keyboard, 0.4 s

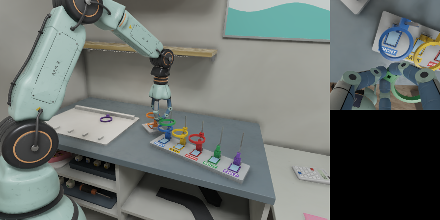R -12 343 820, -1 100 -2, 69 -1 -73, 8, tips 0 -5 146, 13 8 146, -13 7 146. Base. Camera 487, 1 35 94, 100 -4 0

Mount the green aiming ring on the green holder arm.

> d47 r11 s15 i1 e16 l1 x8
